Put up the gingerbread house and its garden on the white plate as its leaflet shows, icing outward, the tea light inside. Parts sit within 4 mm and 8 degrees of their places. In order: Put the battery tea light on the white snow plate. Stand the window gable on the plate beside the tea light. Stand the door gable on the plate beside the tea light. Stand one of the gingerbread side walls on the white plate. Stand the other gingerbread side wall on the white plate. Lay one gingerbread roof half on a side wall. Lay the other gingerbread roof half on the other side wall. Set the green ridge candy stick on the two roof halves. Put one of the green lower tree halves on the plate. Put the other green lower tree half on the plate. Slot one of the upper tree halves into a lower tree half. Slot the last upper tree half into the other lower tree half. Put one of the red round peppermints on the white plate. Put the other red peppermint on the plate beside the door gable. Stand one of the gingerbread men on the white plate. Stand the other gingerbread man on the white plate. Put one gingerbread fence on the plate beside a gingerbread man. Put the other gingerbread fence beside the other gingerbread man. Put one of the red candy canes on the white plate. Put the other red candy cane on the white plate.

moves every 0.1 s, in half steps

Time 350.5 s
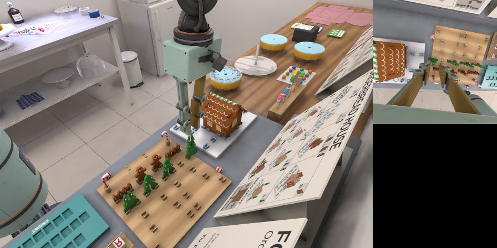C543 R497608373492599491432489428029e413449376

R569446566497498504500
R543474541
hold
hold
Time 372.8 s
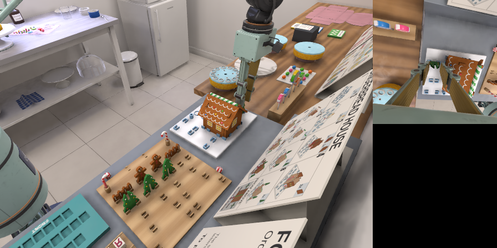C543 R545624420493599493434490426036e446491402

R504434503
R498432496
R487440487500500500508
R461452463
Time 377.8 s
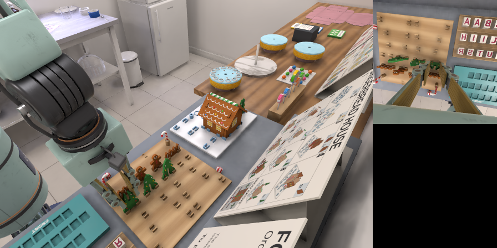C543 R452628326507600507432510428031e394440340

R501444502
R507424505
R522410520502500499500
R539410537
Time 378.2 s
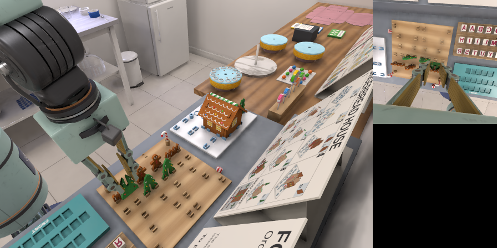C543 R455611329508599507432511428031e384433345

R557426554504498498500
R573446569
R584470577505498497500
R588486581507498496500
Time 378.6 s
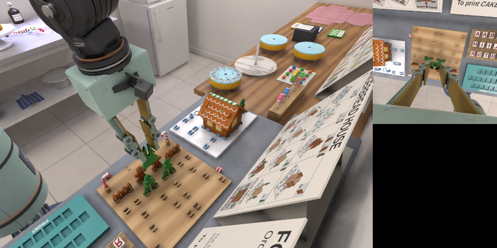C543 R470600344509599508432512427031e382431354

R585502580508498494500
R586512582508498494500
R586520582508498494500
R585530580507498492500
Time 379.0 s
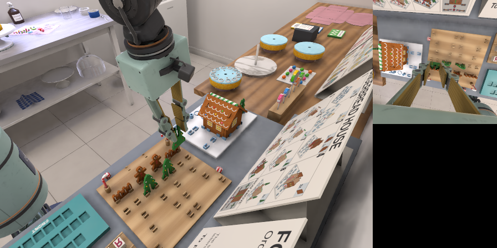C543 R488603360510599512434515427031e394436360

R583538579507500492500
R579546577507500492500
R576556571
R568564564505498493500
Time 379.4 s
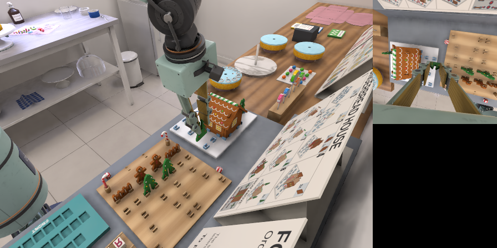C543 R504613376512598514434518427031e408445366

R546562546
R526554525
R513538512
R504522504
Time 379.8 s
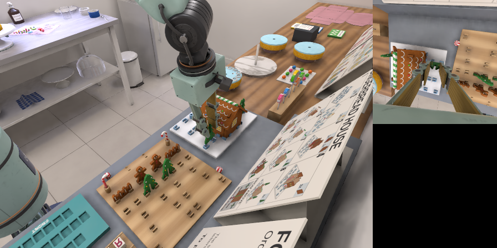C543 R509623381513598515435520427031e418453369

R500510500503500496500
hold
hold
hold
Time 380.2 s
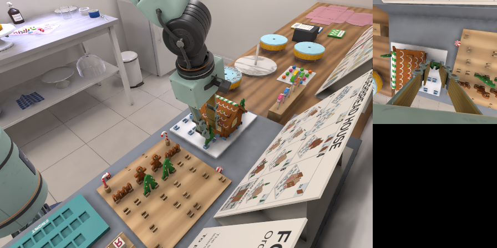C543 R509624381514598516435522427031e418453369

hold
R500504500
R498510501
R498512501
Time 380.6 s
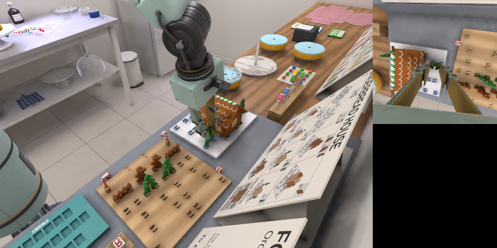C543 R509625381514598516435522427031e419454369

R499510498
R500508500499500503500
R502506504495500507500
R505506506489500510500
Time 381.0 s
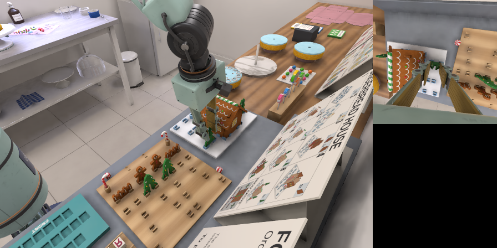C543 R509627381511598514435518426031e420455369

R506506508487500509500
R507506505488500508500
hold
hold
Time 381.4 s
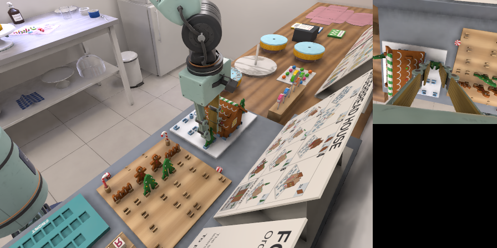C543 R510628382506599508434510426031e423458373

R500500500
hold
hold
R499500498500500500505
hold
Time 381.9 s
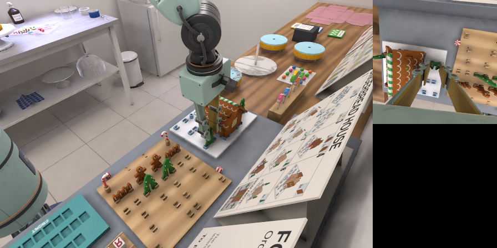C543 R510628382507599508434510426031e423458374

R500500500
hold
hold
hold
R499488498
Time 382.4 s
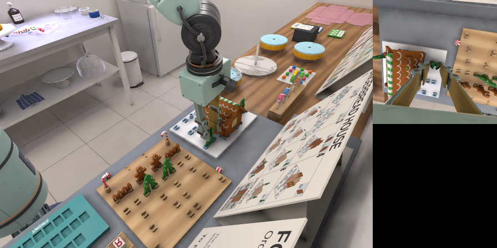C543 R510628382507599508434510426036e423458373

R498472496
R496452497
R495444494
R485442488
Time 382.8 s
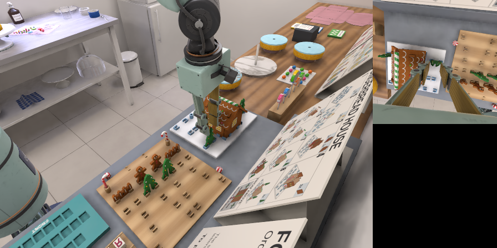C543 R510619381507599508434511426036e418453373

R471448474499502503500
R448462455496502504500
R427472436495502507516
R413484425495502507500
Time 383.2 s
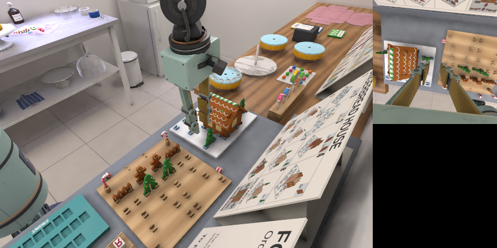C543 R499610372506600506433508426036e408445369

R408496421493502508500
R412512423491502509500
R420524431491502509500
R441534449
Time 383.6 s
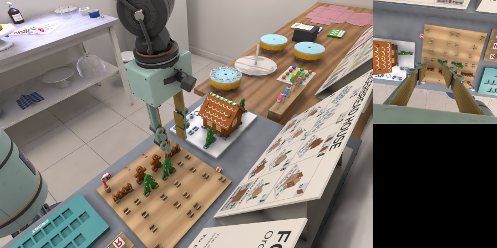C543 R481612356503600502432503427052e400440362

R466534472496500506500
R486528489
R496520497
R500510500
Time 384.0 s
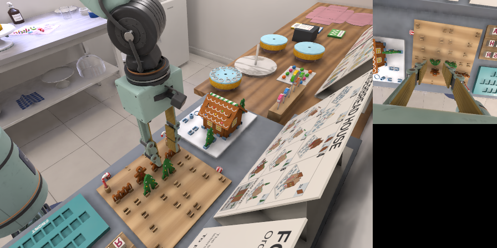C543 R477618352501600501432501427052e402441360

hold
hold
hold
R500508500
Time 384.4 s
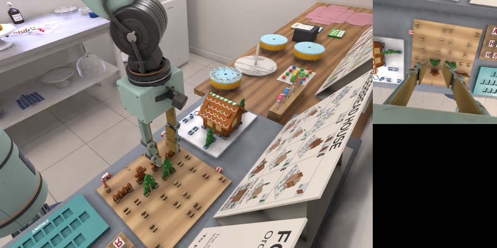C543 R477618352500600500432500427052e403442360

R500520500
R500538500
R500552500
R500560500
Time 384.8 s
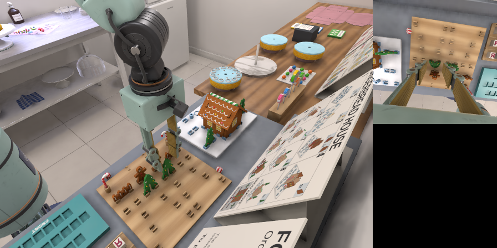C543 R477625352500600500432500427052e408445360

R500556500
R498542501
R500526500
R500512500
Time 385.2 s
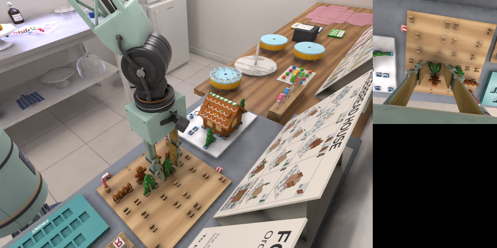C543 R477635352500600500432500427052e414450359

hold
hold
R500500500500500500487
R500500500
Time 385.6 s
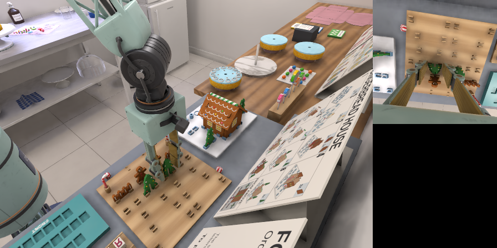C543 R477635352500600500432500427052e414451359

hold
hold
hold
hold
R500490500
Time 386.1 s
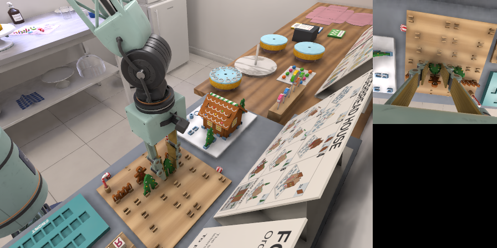C543 R477635352500600500432500427041e414451359

R500476500
R501458502500498500500
R508448507500494500500
R527436527498486501500
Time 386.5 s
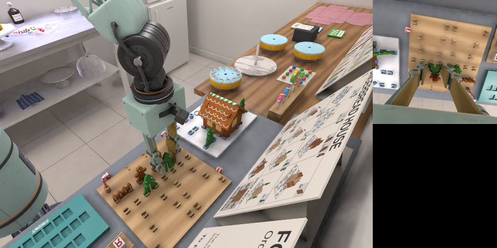C543 R477627353500600500433500426041e409446360

R549430547498476501500
R566432565500466500500
R575438574501458502500
R583448579501448502500
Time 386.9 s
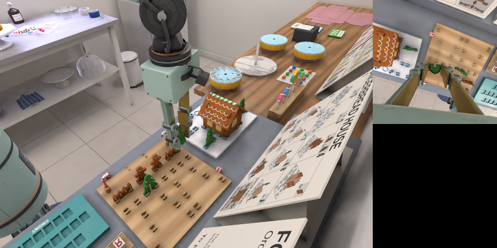C543 R489613365500600499452499412041e407444368

R586456582500440500500
R586462582502434499500
R585466585504428498500
R585472585504426498500
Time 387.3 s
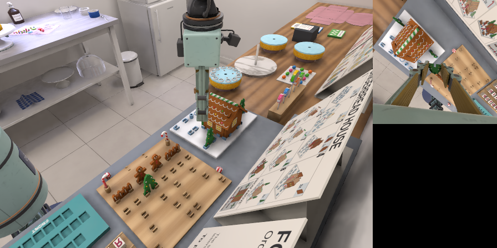C543 R507604383499600499498499400041e413449377

R587474584502426499500
R589482587502430499500
R592490588504434498500
R592500588503444496500
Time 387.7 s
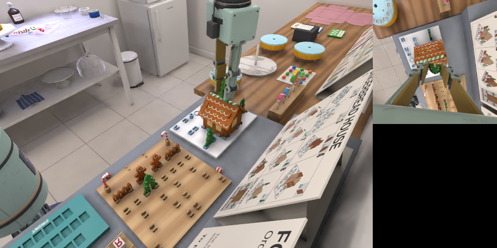C543 R523599398498600499542500409041e424459387

R591512586503452496500
R579534577503462496500
R565548561503472496500
R540558540504482494500
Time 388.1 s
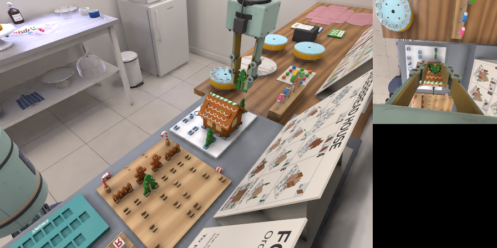C543 R541604417497600498571501429041e436475396

R519558520504488494500
R504544504
R503528501503498496500
R502516499
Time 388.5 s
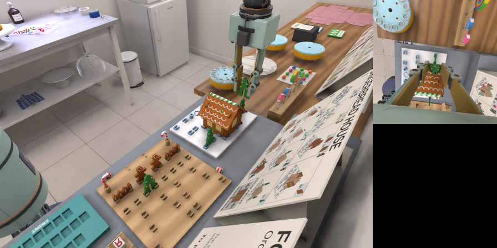C543 R544613419499600499574500433041e440480398

hold
hold
hold
hold
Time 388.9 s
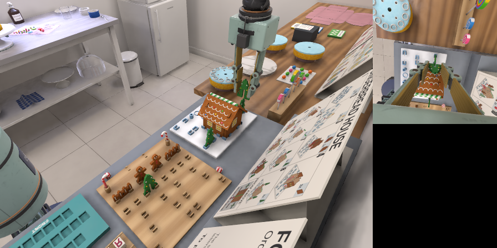C543 R544614419500600500575500433041e440479398

R500504500
R500510500
R500512500
R500512500
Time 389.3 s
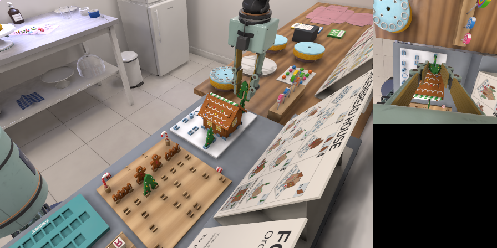C543 R544616419500600500574500433041e440480398

R500510500
R500510500
R500510500
R500510500
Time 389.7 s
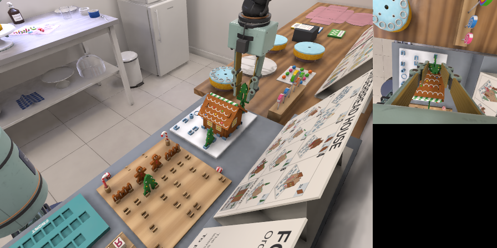C543 R544618419500600500574500433041e441481398

R500512500
R500510500
R500510500
R500512500
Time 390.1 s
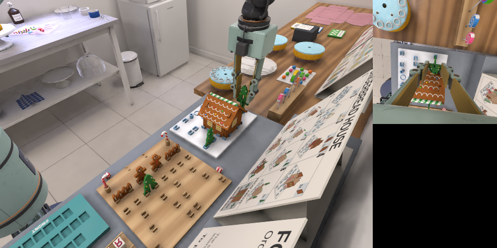C543 R544620419500600500574500433041e441482398

R500512500
R498512501
R498510501
R500512500
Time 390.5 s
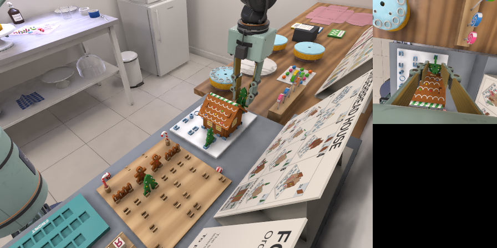C543 R544623419500600500574500433041e442483398

R500512500
R500512500
R500510500
R500510500
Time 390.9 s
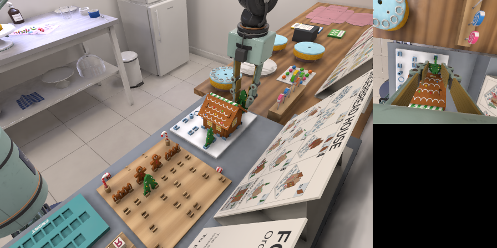C543 R544625419500600500574500433041e443484398

R500510500
R500510500
R500510500
R500512500
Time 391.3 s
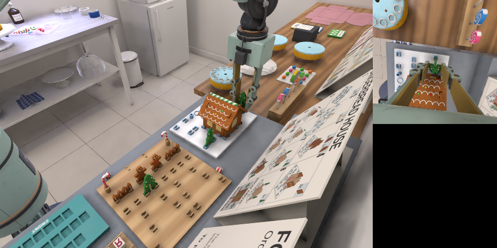C543 R544628419500600500574500433041e443485398

R500510500
R500510500
R500510500
R502512499
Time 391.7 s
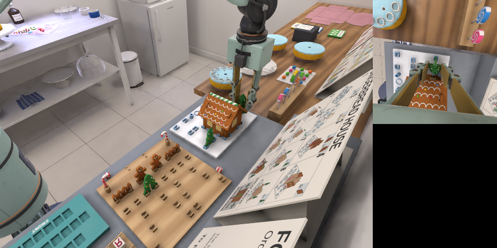C543 R544630419499600500574500433041e444486399

R502512499
R500510500
R498510501
R500510500
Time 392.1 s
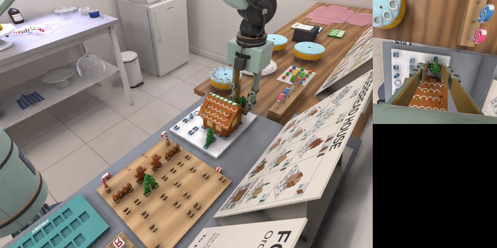C543 R544632419500600500574500433041e445487399

R500512500
R500512500
hold
hold
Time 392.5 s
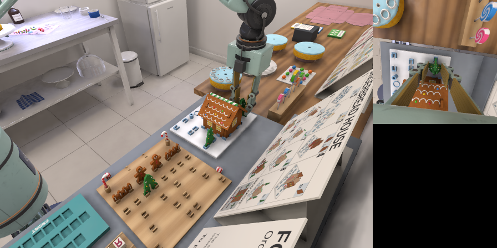C543 R544634419500600500574500433041e446488399

hold
R500500500500500500512
hold
hold
hold
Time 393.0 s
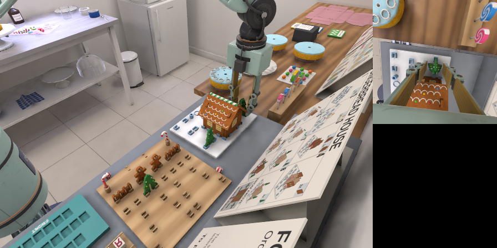C543 R544634419500600500574500433053e446488399

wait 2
R500488500
R500472500
R500444500
R500422500
